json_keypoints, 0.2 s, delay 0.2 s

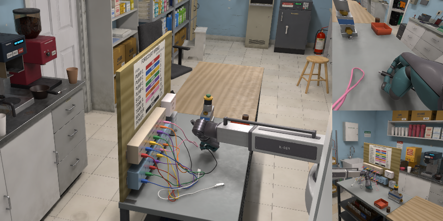R 622 -308 20, 30 -26 -92, -76 -64 -7, 0, tips 18 36 105, 19 57 103, 7 32 75, -8 28 68, -16 30 58. Base. Camera 354 1509 1028, 24 -89 -40, -96 -27 2
{"arm": {"points": [586.0, -277.4, 129.9, 630.1, -301.9, 20.5, 614.8, -314.7, 19.1], "thumb": [17.7, 36.5, 104.7], "index": [19.3, 56.8, 102.8], "middle": [6.8, 31.8, 74.9], "ring": [-7.8, 28.4, 67.7], "little": [-16.5, 30.0, 58.3]}, "base": [0.0, 0.0, 0.000]}

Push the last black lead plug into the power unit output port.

{"arm": {"points": [586.2, -276.7, 152.5, 630.1, -301.3, 43.2, 614.9, -314.2, 41.8], "thumb": [18.4, 44.4, 98.8], "index": [20.7, 49.8, 99.1], "middle": [6.8, 32.4, 70.6], "ring": [-7.8, 28.4, 63.7], "little": [-16.5, 31.0, 57.3]}}
